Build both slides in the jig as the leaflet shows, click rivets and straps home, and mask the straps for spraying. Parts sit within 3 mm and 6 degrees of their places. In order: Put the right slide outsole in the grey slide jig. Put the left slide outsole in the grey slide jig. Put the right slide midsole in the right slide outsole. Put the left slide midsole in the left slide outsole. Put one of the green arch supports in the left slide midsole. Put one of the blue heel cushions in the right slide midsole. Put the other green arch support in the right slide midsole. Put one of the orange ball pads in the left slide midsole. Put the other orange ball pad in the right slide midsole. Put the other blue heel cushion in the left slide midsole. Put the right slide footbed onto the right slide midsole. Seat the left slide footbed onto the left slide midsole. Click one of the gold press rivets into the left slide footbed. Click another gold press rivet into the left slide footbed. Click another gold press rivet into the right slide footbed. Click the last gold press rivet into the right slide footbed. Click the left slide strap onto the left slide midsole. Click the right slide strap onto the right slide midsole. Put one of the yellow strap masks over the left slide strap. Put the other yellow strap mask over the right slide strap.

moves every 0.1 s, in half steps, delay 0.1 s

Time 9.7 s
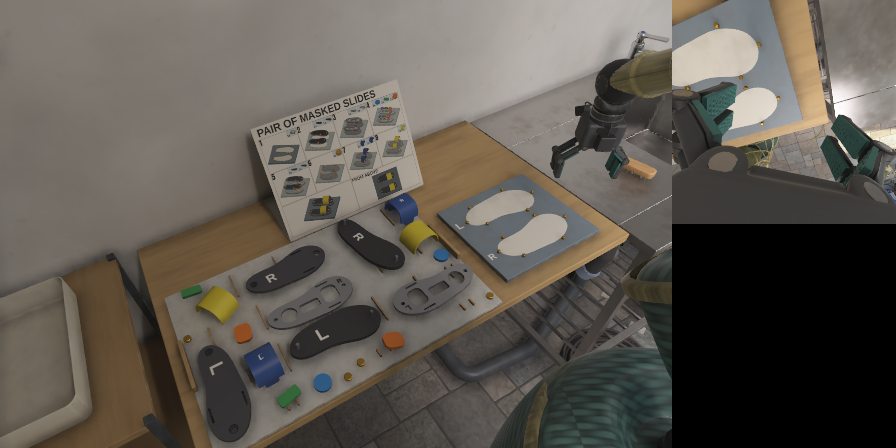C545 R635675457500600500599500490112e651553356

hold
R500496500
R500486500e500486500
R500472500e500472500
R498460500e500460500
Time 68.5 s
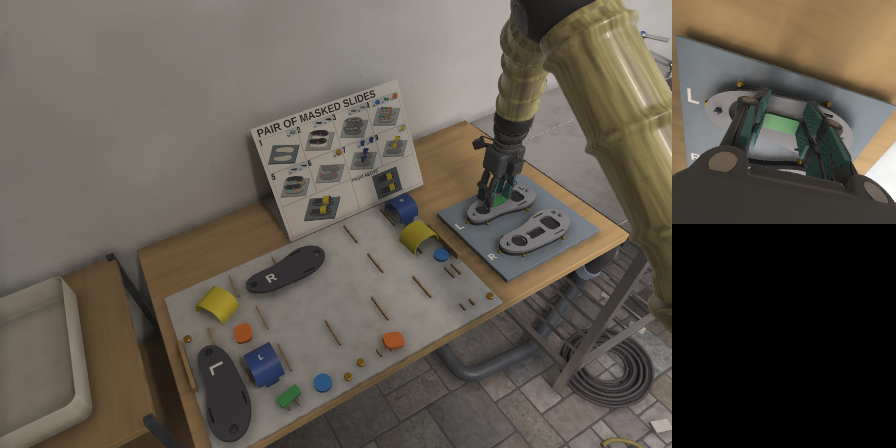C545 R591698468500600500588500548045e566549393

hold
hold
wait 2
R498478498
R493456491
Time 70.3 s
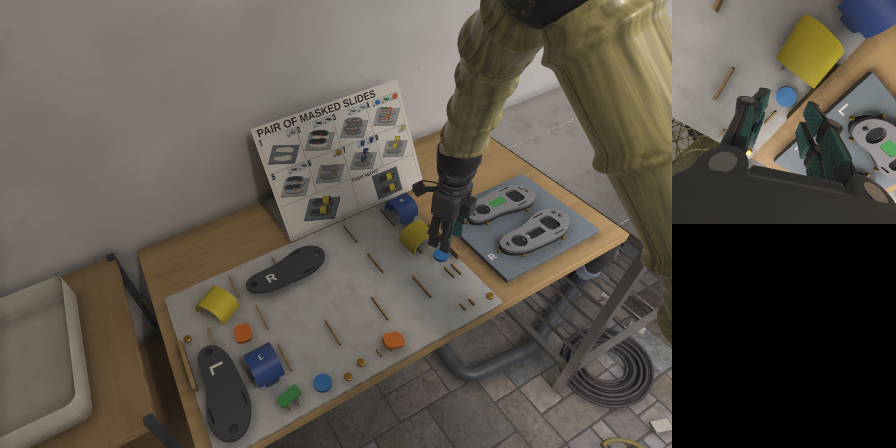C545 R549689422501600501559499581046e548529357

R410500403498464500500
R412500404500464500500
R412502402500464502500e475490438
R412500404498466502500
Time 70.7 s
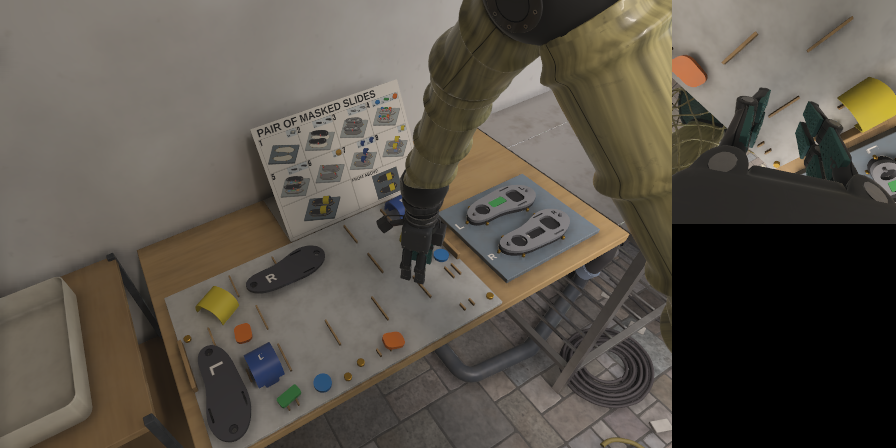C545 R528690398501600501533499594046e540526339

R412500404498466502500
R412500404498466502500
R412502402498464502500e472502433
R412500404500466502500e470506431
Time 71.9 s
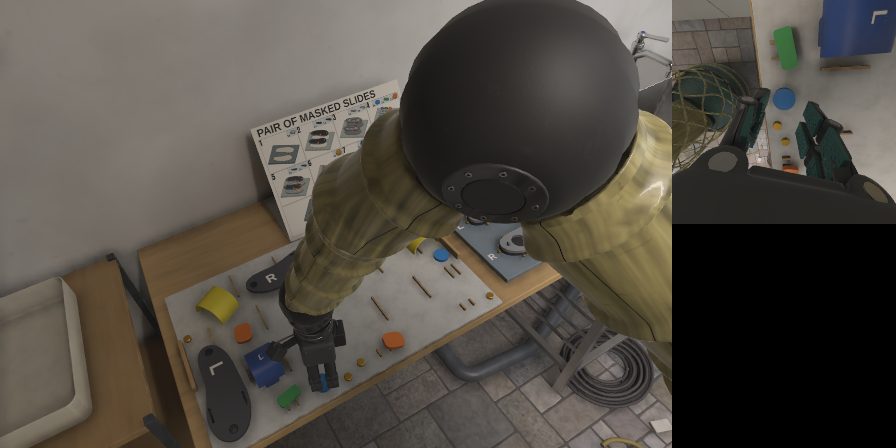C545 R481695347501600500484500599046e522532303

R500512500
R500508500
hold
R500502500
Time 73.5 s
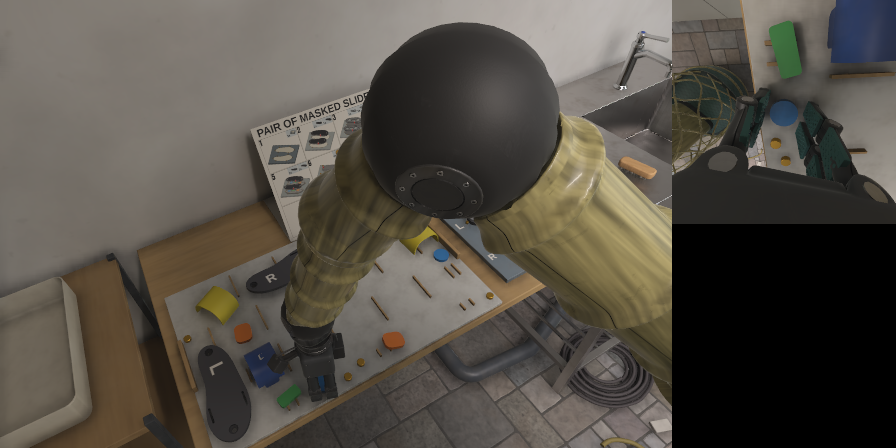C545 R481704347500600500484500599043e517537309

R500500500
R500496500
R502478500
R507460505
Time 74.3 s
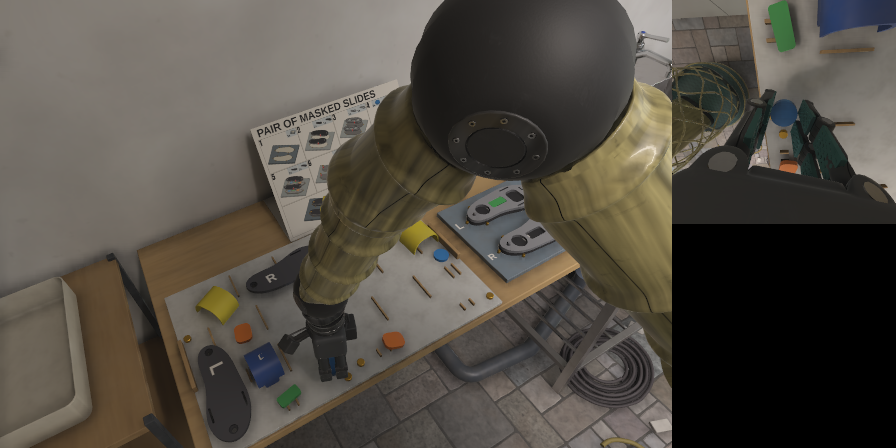C545 R491693354500600500484500599032e527528312

R600490572500498500500e551472577
R604492573
R602494574502498498500
R604494573502496498500
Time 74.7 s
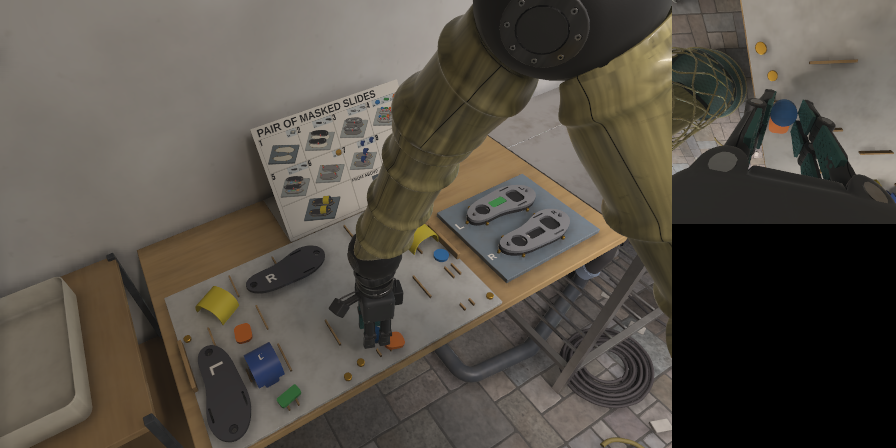C545 R510692368499600499483501599032e537524326

R602494572
R604492575500498498500
R602494574500498498500e558492559
R602494572502498498500
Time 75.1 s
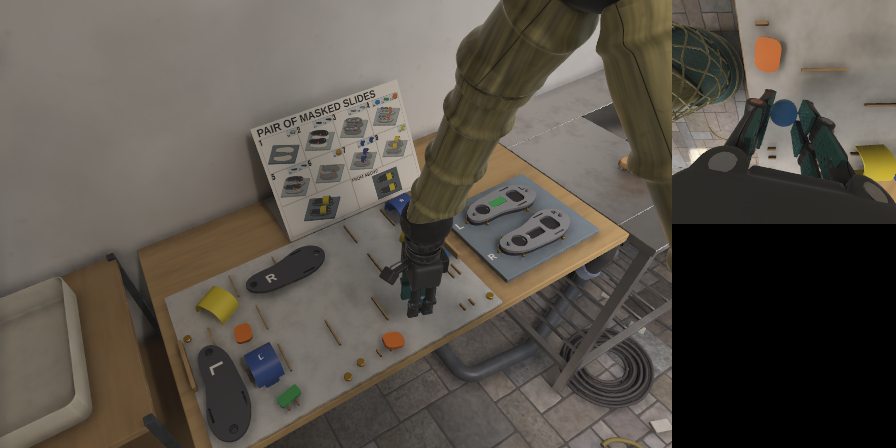C545 R533690384499600499481501598032e551520344

R602494572502496498500
R604492575
R604492575
R602492574502498498500e562500542
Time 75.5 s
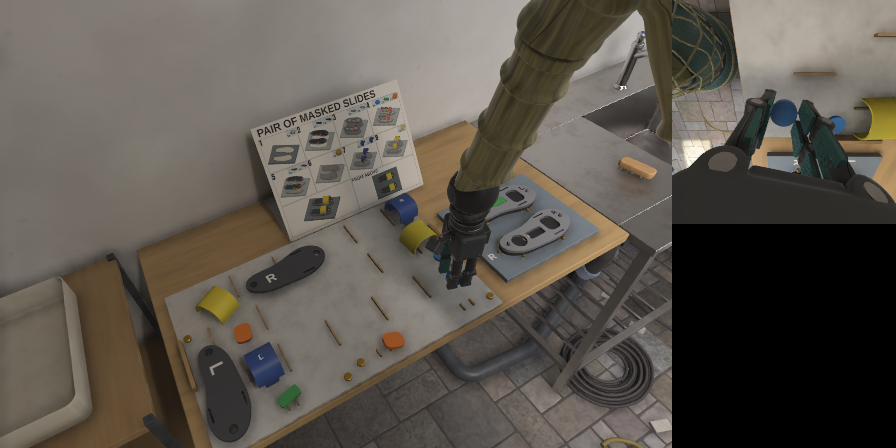C545 R555689400499600499479501598032e568519357

R602492574502496498500
R602492574
R604494575
R602494574501498496500
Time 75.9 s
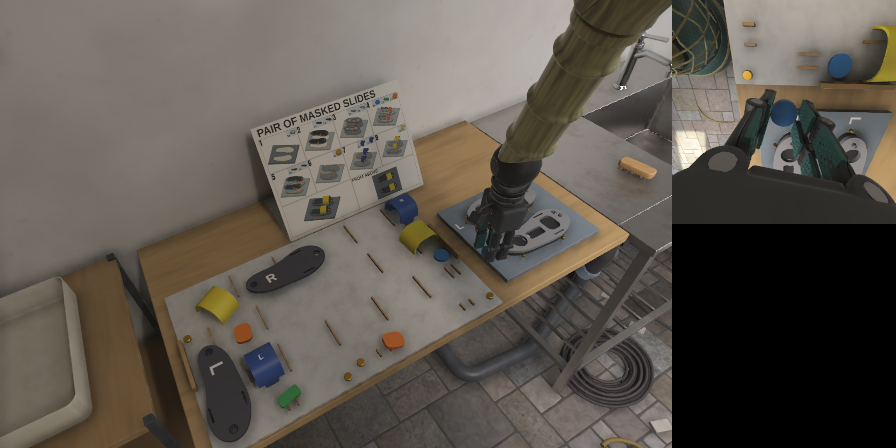C545 R577688415499600499477500597032e585519367

R591496566
R574502556e540514526
R551516540e524518528
R531526523e512522530
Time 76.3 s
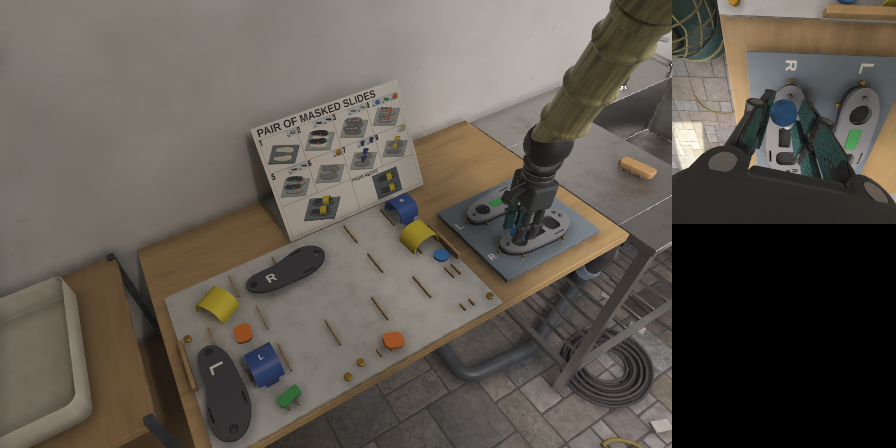C545 R595688428500600499476501597032e598522374

R512522512e501516522
R502514502502500500500e498510514
R498508500
R500506498
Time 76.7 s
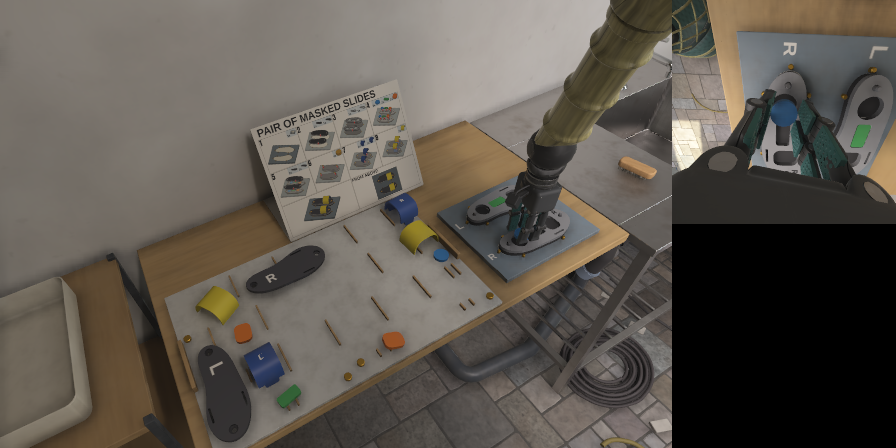C545 R598693430500600500476500597032e600525380

R500506500
R500506500
hold
hold
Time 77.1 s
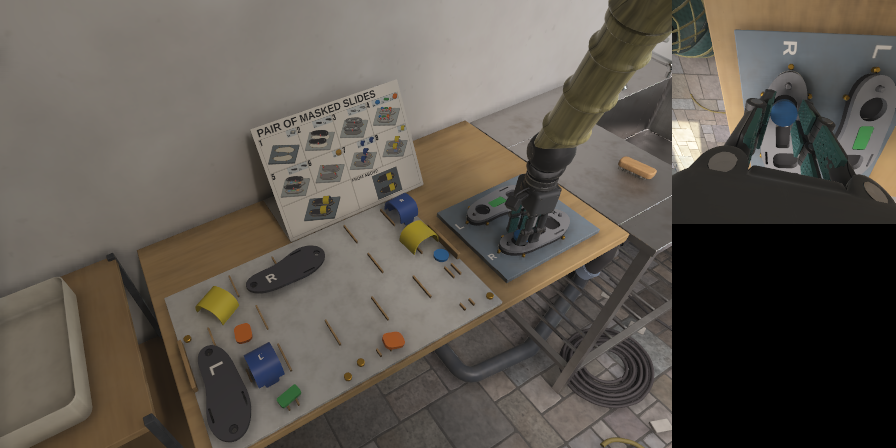C545 R598694431500600500476500597032e600526381

R500500498
hold
hold
hold
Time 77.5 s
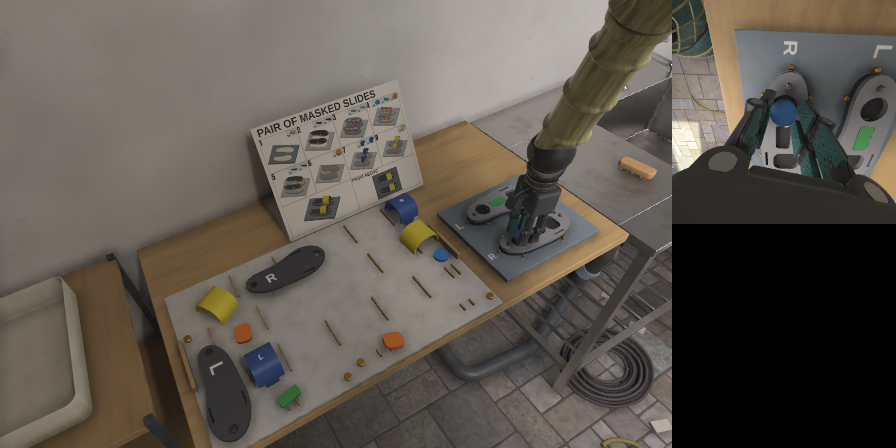C545 R598695430500600500476500597032e600527381

hold
R496506499
R496514499
R498514500
R498508500
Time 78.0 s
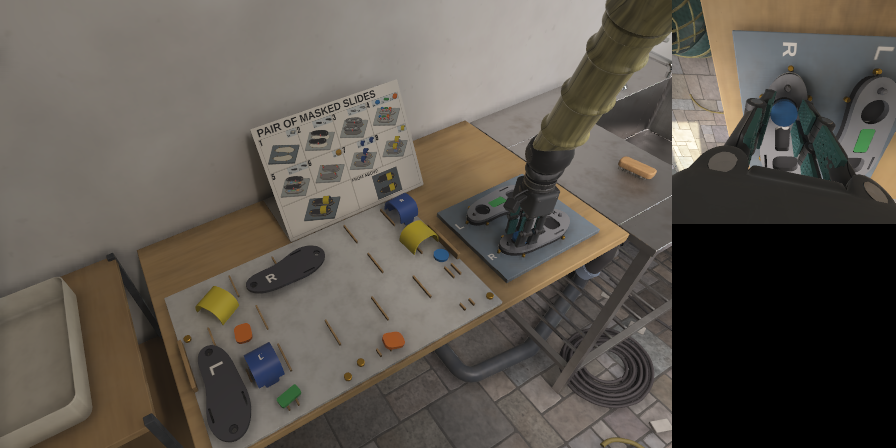C545 R597696430500600500476500597032e599528382

R500504498
R500502498
hold
R500502500
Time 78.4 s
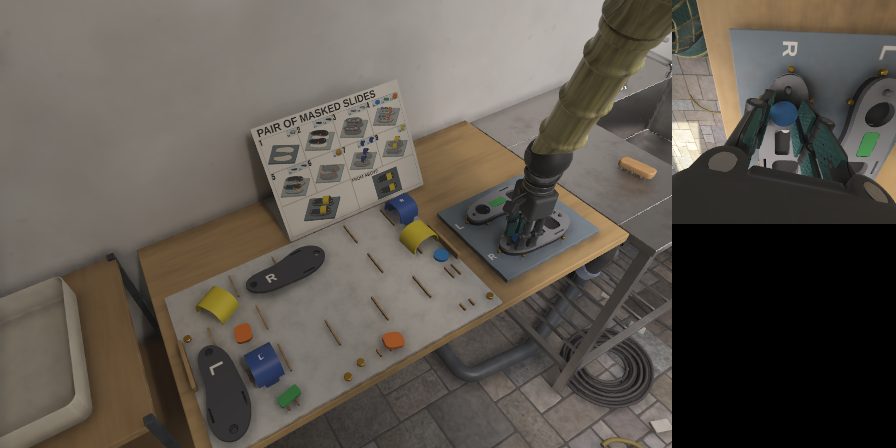C545 R597698430500600500476500597032e599529384

hold
hold
hold
R498498498500500500510
R498498498500500500507
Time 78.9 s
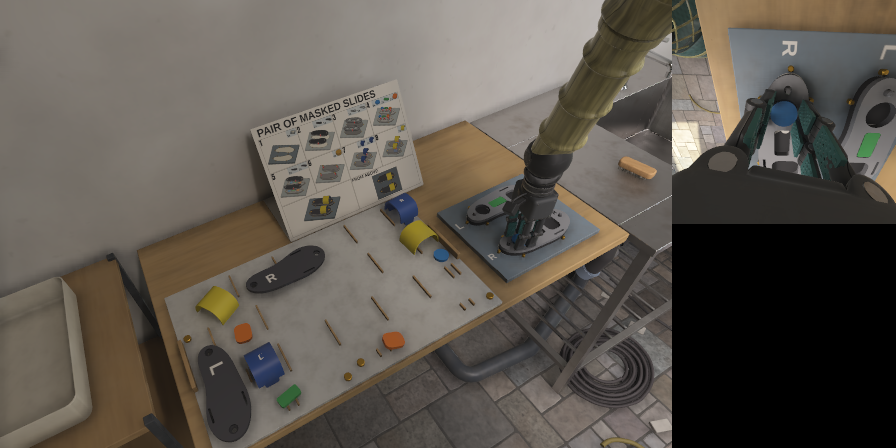C545 R597698431500600500476500597032e600529384

hold
hold
hold
hold
R498478498
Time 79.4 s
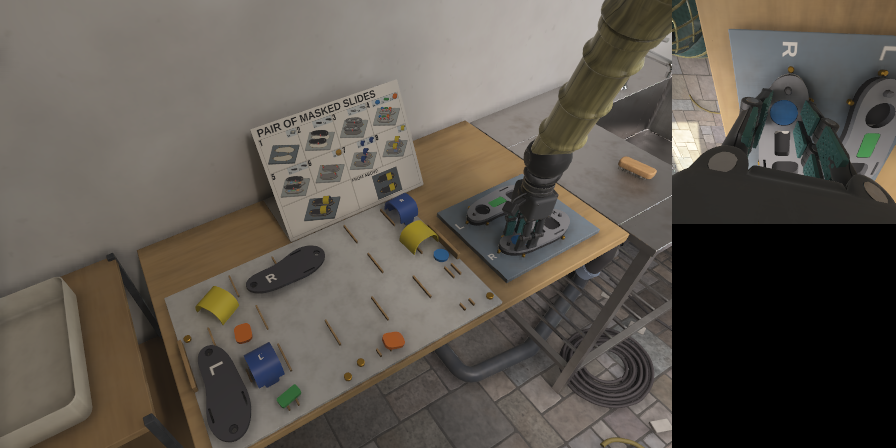C545 R597698430500600500476500597039e599529384

R493458495
R473450480
R449458462500498500494
R421472446500496500500
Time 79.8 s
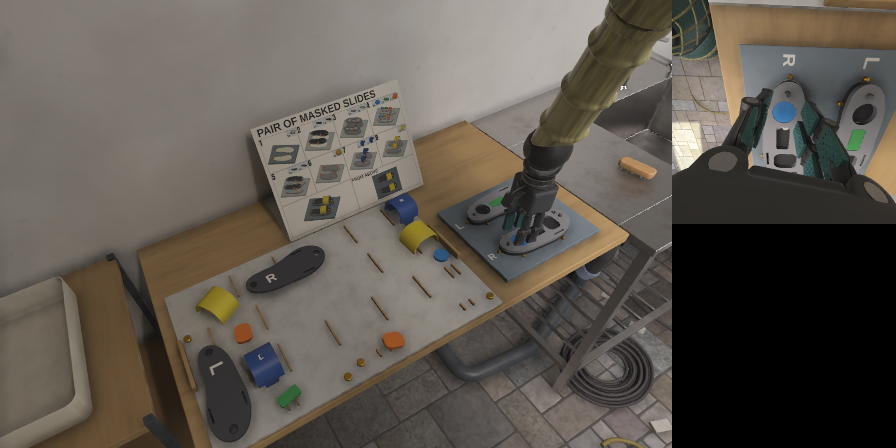C545 R593690428500600500476500597039e598524378

R403488433500494500500
R396494427500490500500e422486454
R394496425500488500500e422490452
R392496425498488500500
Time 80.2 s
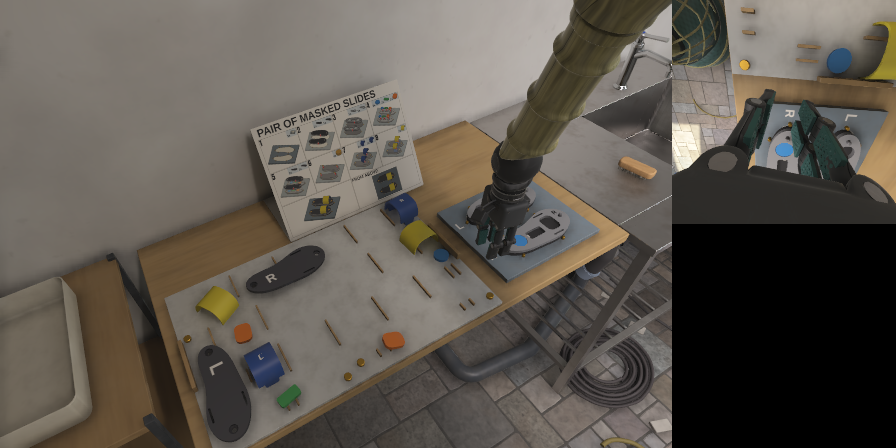C545 R570687412501600501469500595033e580519364

R394496427498486502500
R394496425500486502500
R394496427500486502500
R392496427500486502500
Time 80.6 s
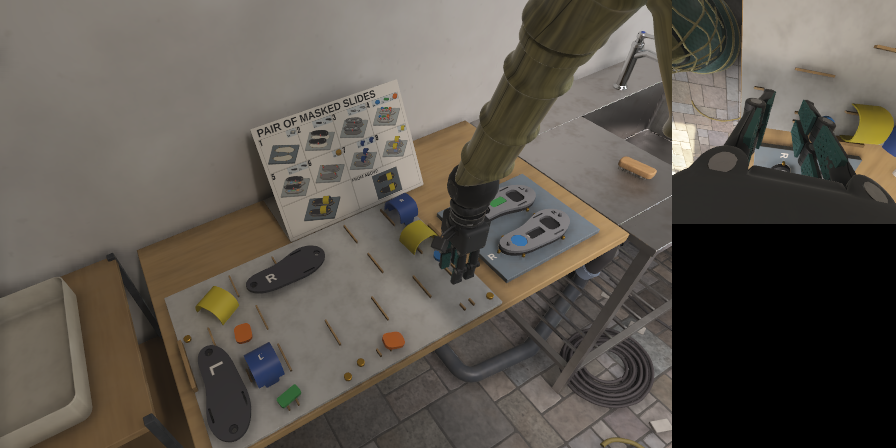C545 R550687398501600501461500592033e569518356

R394496427498486502500e440502442
R392496427498486502500e441504438
R392496427500486502500e446504441
R392496425500486502500e450506442
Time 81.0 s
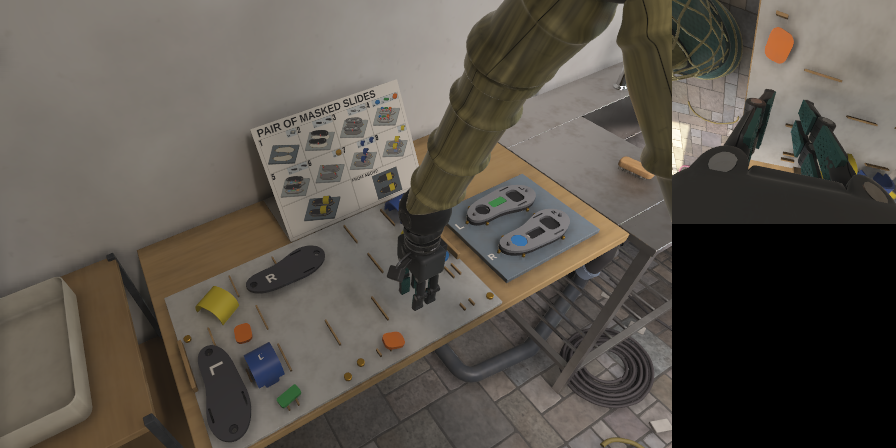C545 R527686382501600500452500588033e554518342

R392496427498486502500e452508440
R392496427498486502500
R392496427500486502500
R392496427500486502500
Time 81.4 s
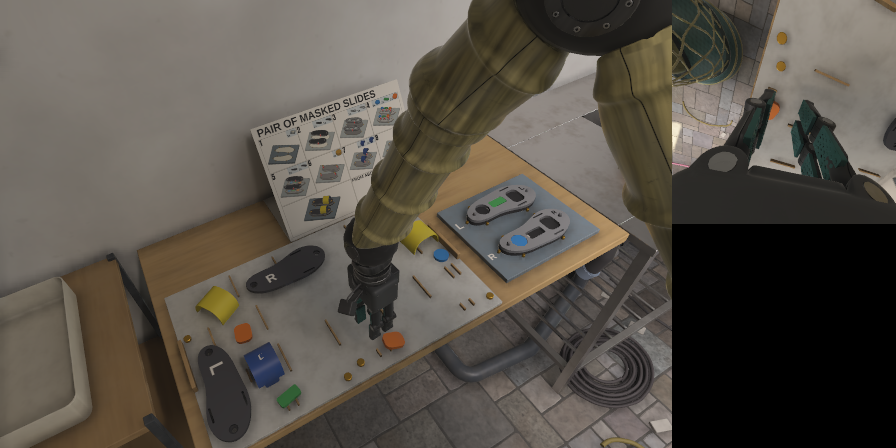C545 R501685364501600501442500581033e540521323

R392496427500488502500e458518443
R394496427498490502500e458520441
R393496429498490502500e460522443
R401500434e463524450
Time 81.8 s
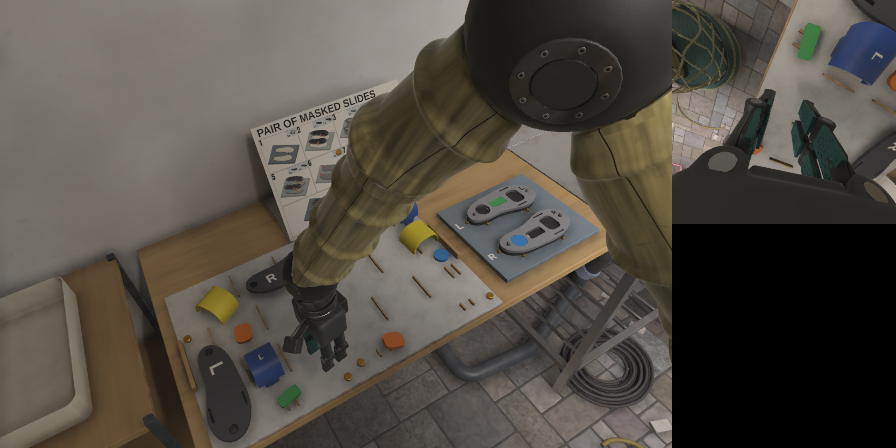C545 R481685351501600500436500577033e532524312

R417506445500496502500e466526460
R443518463e469526479
R467528479e474524498
R485528492e482518509
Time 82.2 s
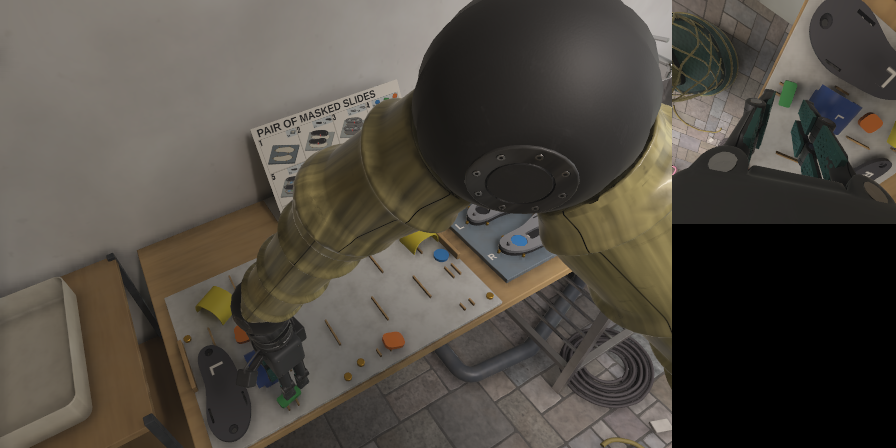C545 R466689340501600501434500575033e523531303

R494518499e490510511
R500510500e495504509
R502510500e495504505
R500508500e495504503
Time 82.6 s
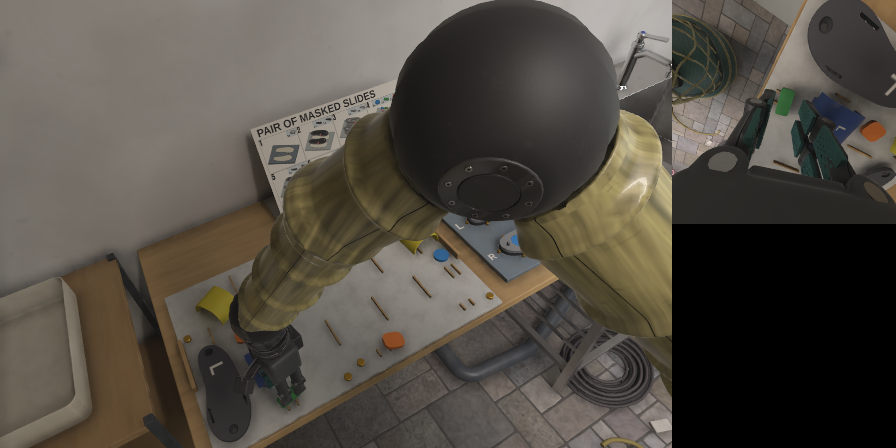C545 R465692340501600500434500575033e521533304

Re498502502
hold
hold
R500500500
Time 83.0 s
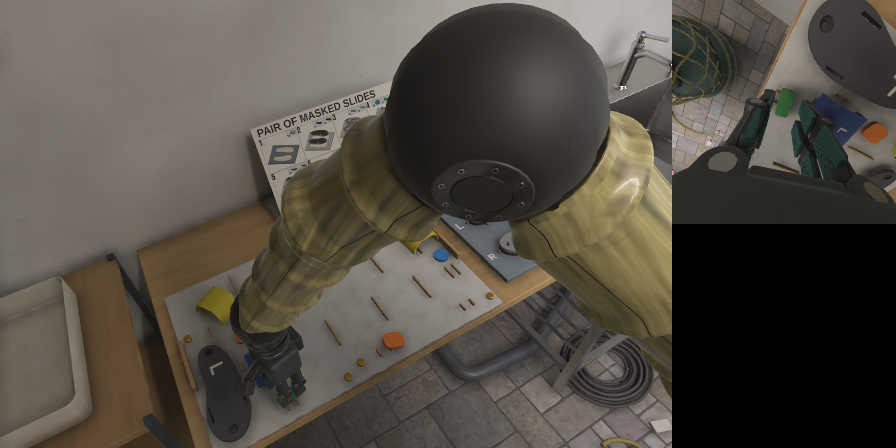C545 R465692340501600500434500575033e521533304

hold
hold
hold
R500520500
R500542502
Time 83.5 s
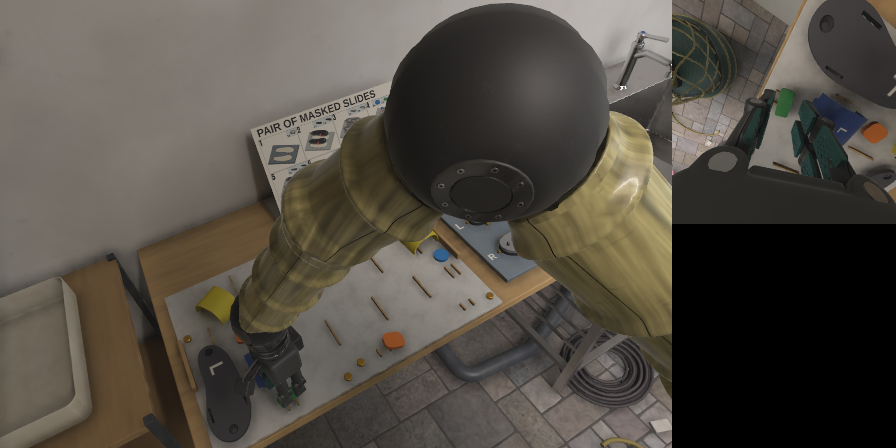C545 R465692340501600500434500575033e521533304

R499548504
R498538502
R500522498500500502500
R500508498500498502483
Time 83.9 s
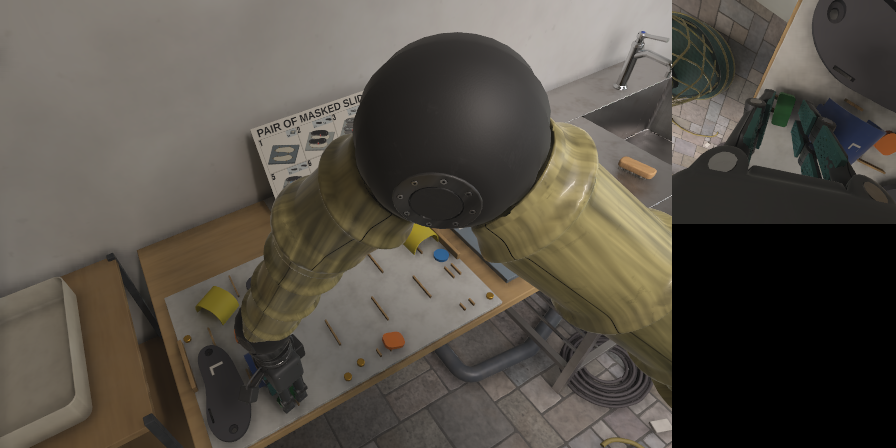C545 R465701340501600500434500575033e516539308

Re499502496
R500500500500500500500
hold
hold
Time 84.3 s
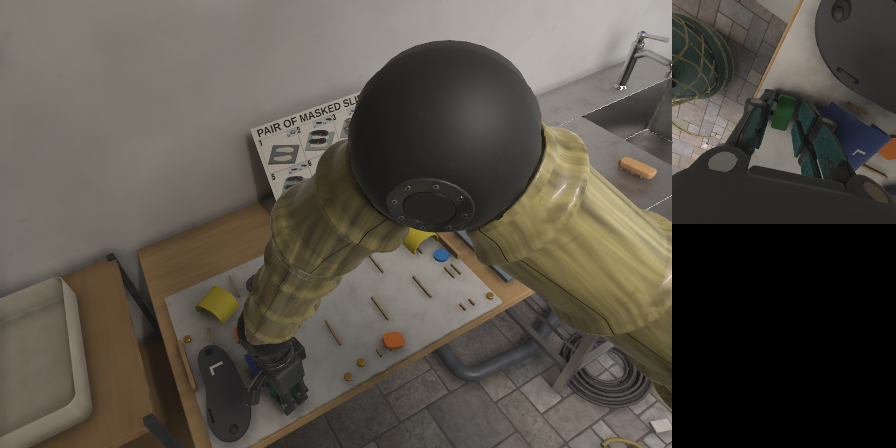C545 R465703340500600500433500575033e515540308

hold
hold
hold
R500496500
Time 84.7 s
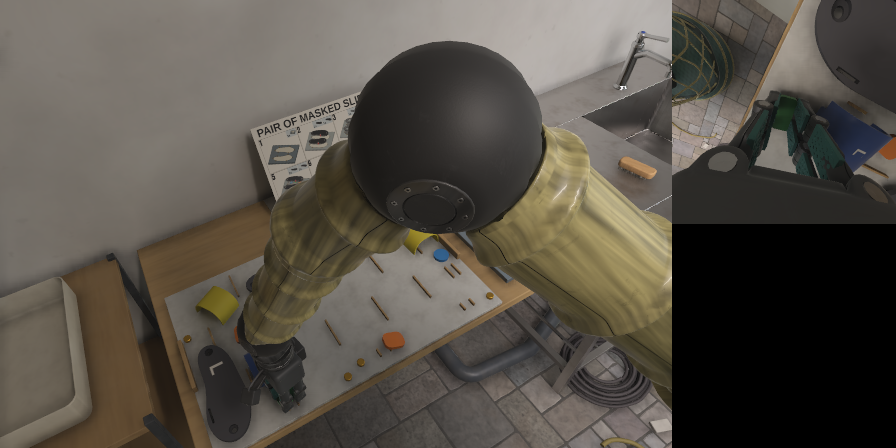C545 R465702340500600500434500575021e515540308

R502478500
R508458503
R528450516
R552458532
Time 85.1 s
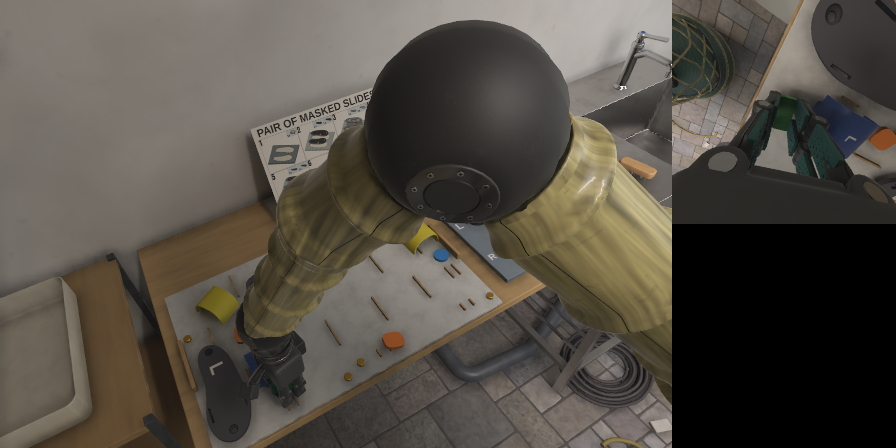C545 R466697341500600500434500575021e518536307

R577472552500502500500
R597486567
R605494571500504498500e547472564
R609494571500504498500e547476562
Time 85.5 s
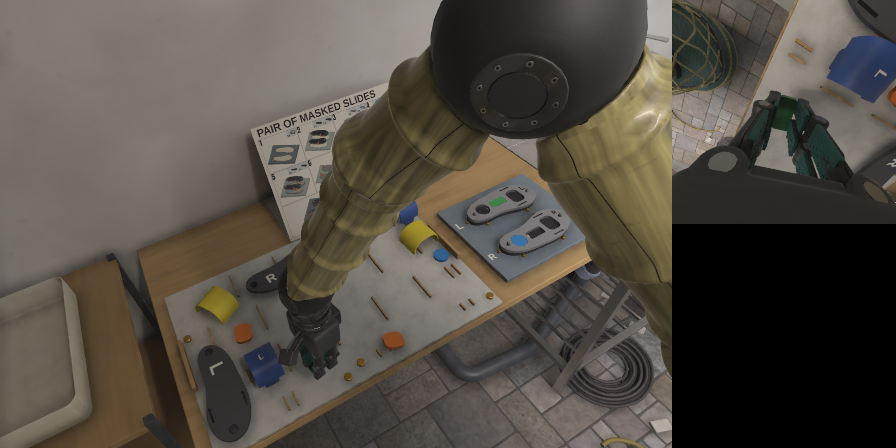C545 R487691355499600500435500576021e531526320

R607496569500506498500e549478562
R607496571500506498500e551480562
R606496573500506498500e553482563
R606496573500506500500e557484561
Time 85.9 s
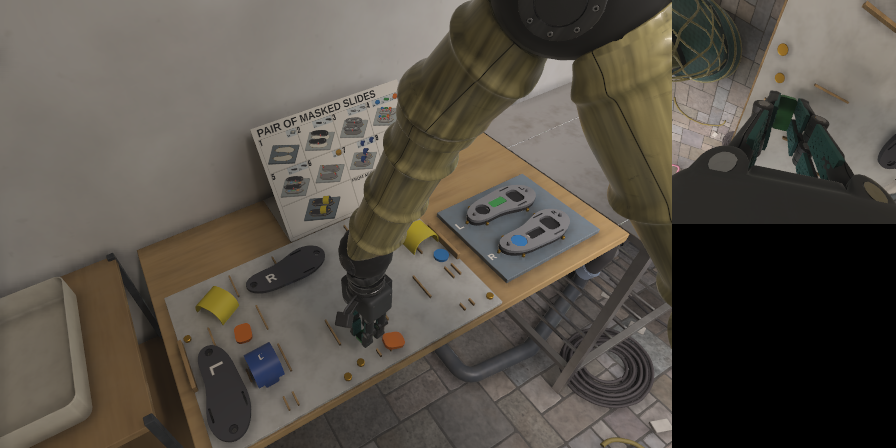C545 R507690368500600499438500578021e540523331

R607496571502506498500e558486559
R607496569502506498500e560488556
R607494571502506498500
R607496571500506498500
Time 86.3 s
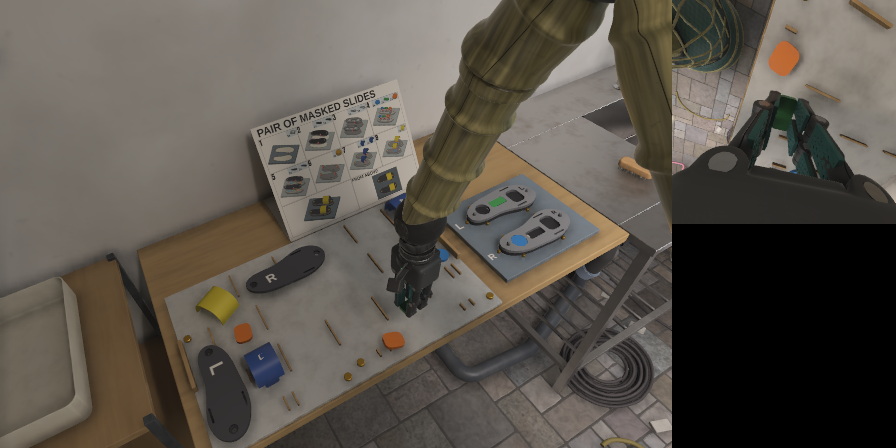C545 R530689383499600500441500581021e555520346

R604496573500506498500
R606496573502506498500
R606494573502506498500
R609494571502506498500e563500538
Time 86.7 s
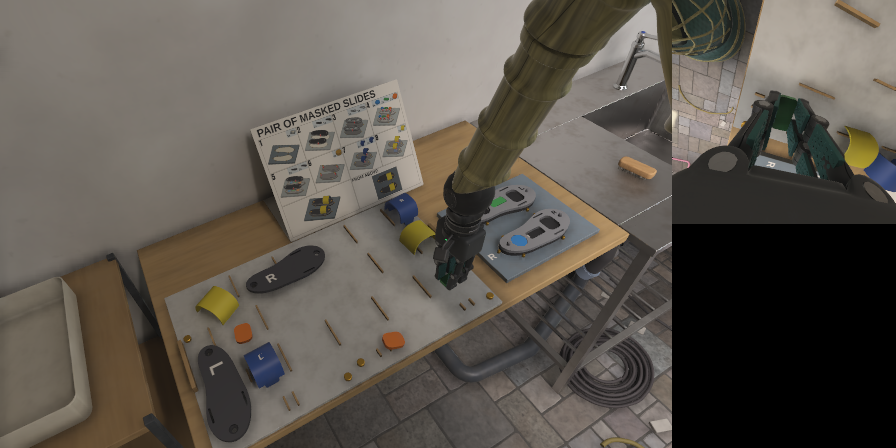C545 R553689399499600499445500583021e572518359

R608496573500506498500e559504535
R606496575501506496500e564506534
R604494573503506496500e566506532
R606494573502506498500e566506530
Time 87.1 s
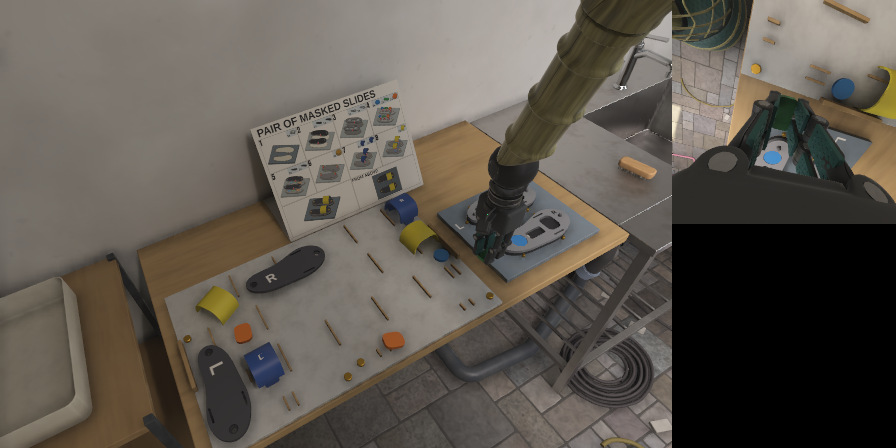C545 R576688414499600499449501586021e588519368

R608494573
R606496573502504498500
R593498565
R580502557
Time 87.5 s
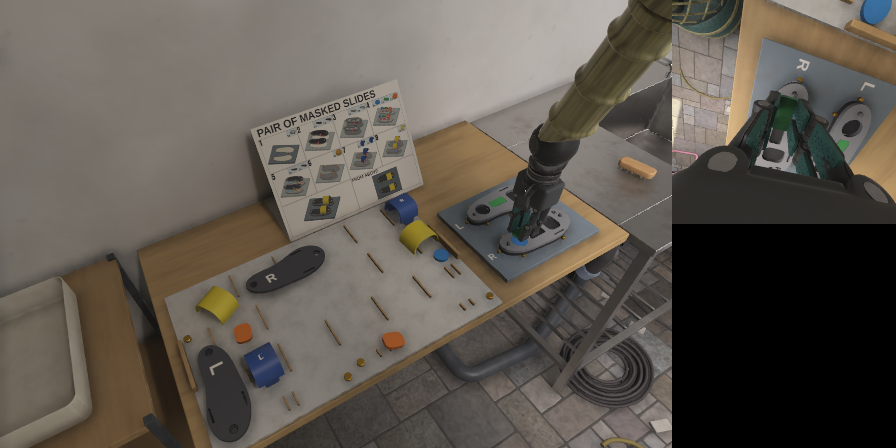C545 R598687429499600500451500587021e605521375

R555514539
R533526523
R513524510
R503514505
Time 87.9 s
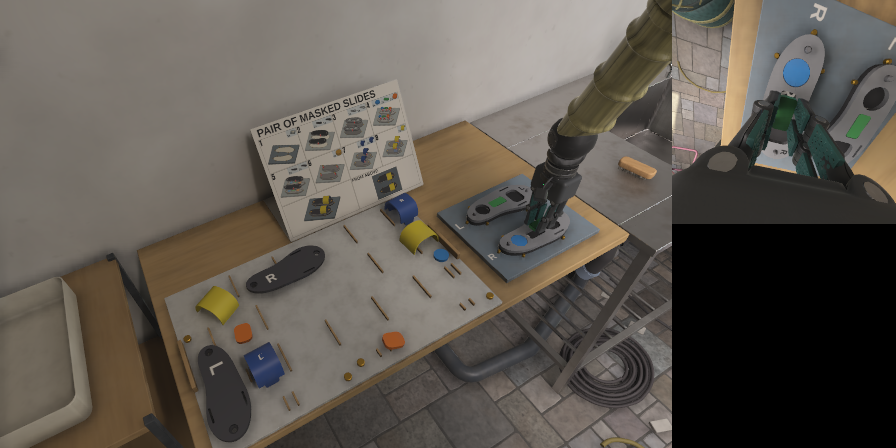C545 R609692436500600500451500587021e614526381

R500508500
R500506498
R498506498
R498506500
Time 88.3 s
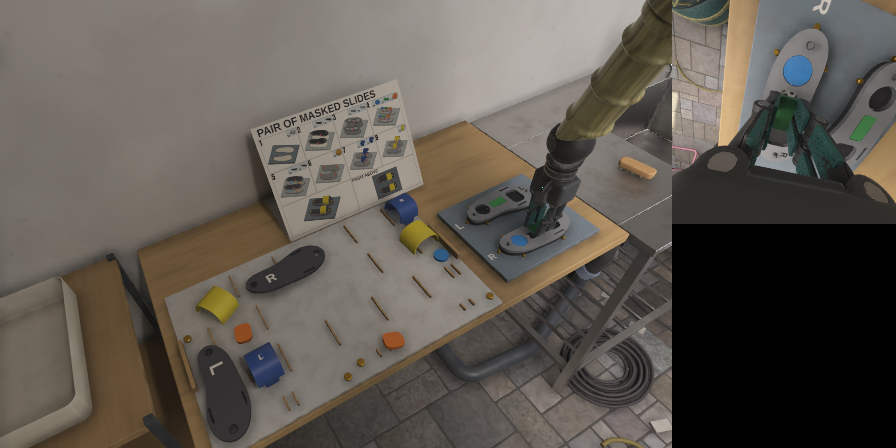C545 R609694436500600500451500587021e614528383

hold
hold
R500498498
R500500498
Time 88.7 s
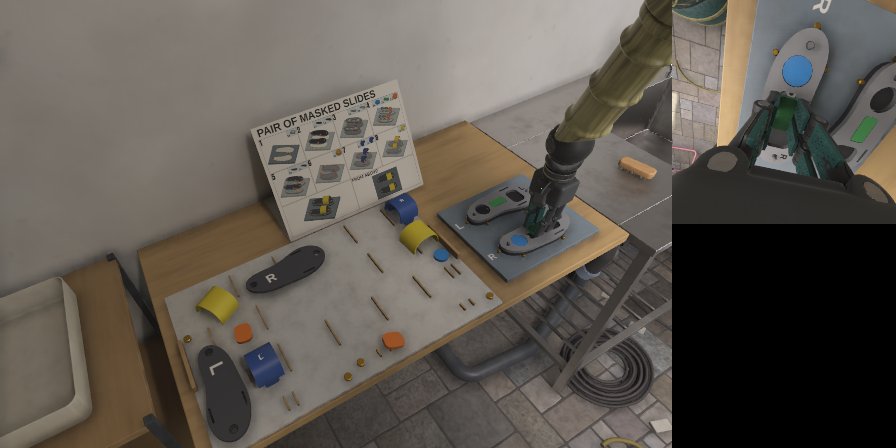C545 R609694436500600500451500587021e613528384

hold
hold
hold
R500506500500502500500
R498512500
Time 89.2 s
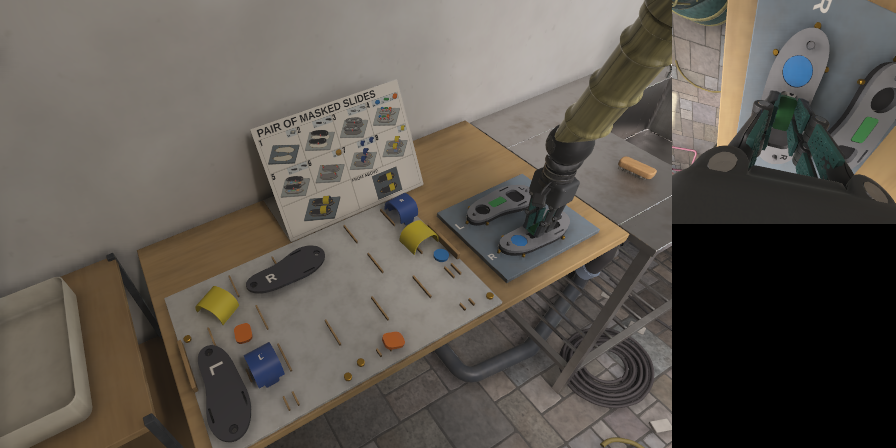C545 R609695436500600500451500587021e613528384

R498512502500502500500
R498508500
R498504498
R500502498
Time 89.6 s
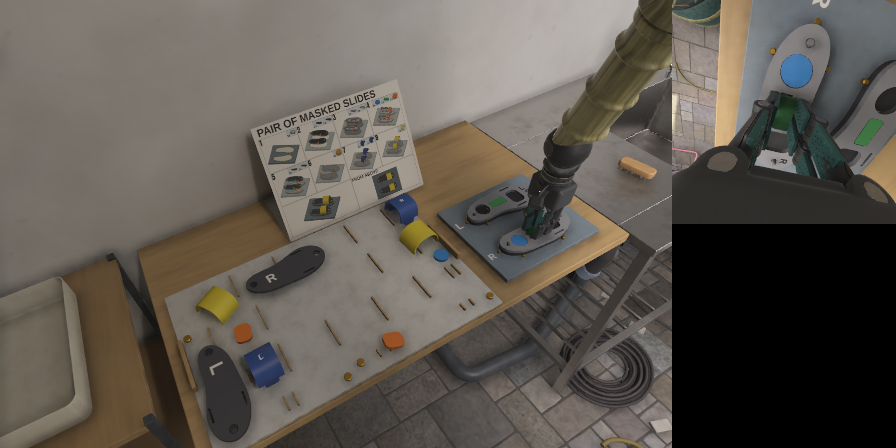C545 R609697437500600500453500588021e613530386

R500502500
R500502500
hold
hold
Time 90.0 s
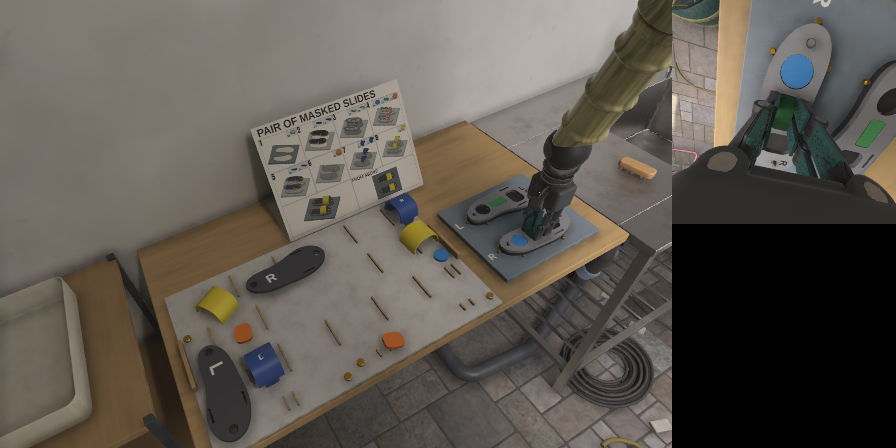C545 R609698437500600500453500588021e613530386

hold
R498500498500500500510
R498500498500500500506
hold
hold
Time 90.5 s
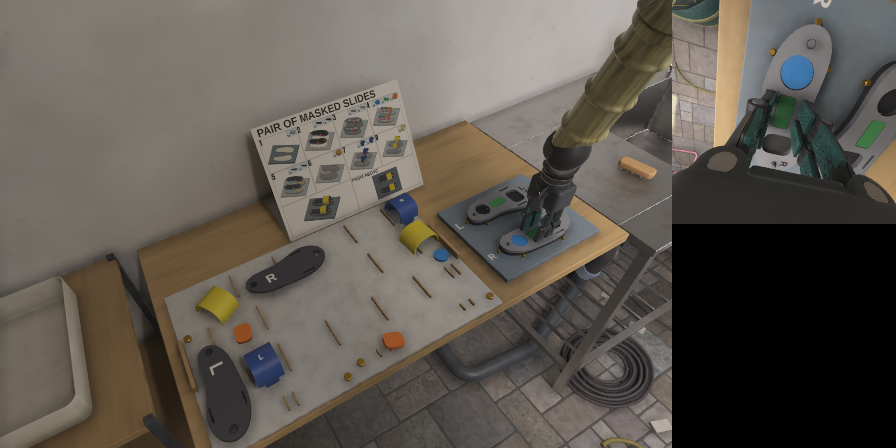C545 R609698437500600500453500588029e613530386

hold
hold
R498476500
R490456497e485472467
